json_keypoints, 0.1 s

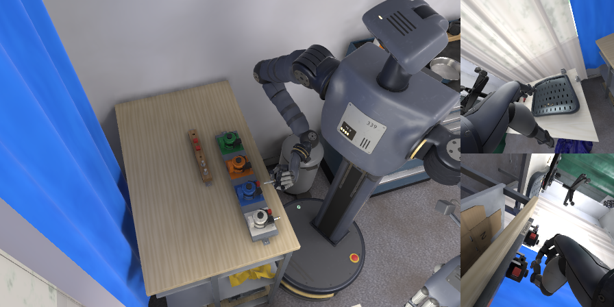R 265 -166 74, 87 -42 -24, 44 90 3, 1, tips 17 35 106, 19 56 108, 7 45 62, -11 43 56, -22 42 51. L 379 360 407, 0 0 -100, -100 0 0, 96, tips 15 12 123, 21 -106 124, 4 -106 125, -13 -107 122, -28 -104 102. Base. Camera 809 235 1199, -38 -43 -82, -75 66 0
{"right": {"points": [159.9, -115.0, 103.8, 260.0, -175.1, 74.1, 269.1, -156.6, 74.7], "thumb": [17.0, 35.0, 106.0], "index": [18.5, 56.0, 108.5], "middle": [6.5, 45.2, 62.3], "ring": [-10.5, 42.6, 55.9], "little": [-22.0, 42.0, 50.9]}, "left": {"points": [379.5, 360.5, 527.3, 321.3, 360.4, 407.3, 437.3, 360.5, 407.2], "thumb": [15.1, 12.0, 123.1], "index": [21.1, -105.7, 124.2], "middle": [4.0, -106.2, 125.3], "ring": [-12.5, -106.9, 121.5], "little": [-28.1, -104.4, 102.2]}, "base": [0.0, 0.0, 0.000]}

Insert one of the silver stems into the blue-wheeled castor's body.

{"right": {"points": [159.6, -110.3, 80.5, 262.7, -168.4, 58.0, 271.1, -149.9, 58.0], "thumb": [17.6, 40.3, 104.0], "index": [20.5, 49.2, 104.3], "middle": [6.6, 44.4, 63.0], "ring": [-10.7, 42.9, 55.6], "little": [-21.6, 41.9, 50.9]}, "left": {"points": [379.9, 360.4, 527.1, 321.8, 360.3, 407.1, 437.8, 360.4, 407.0]}}
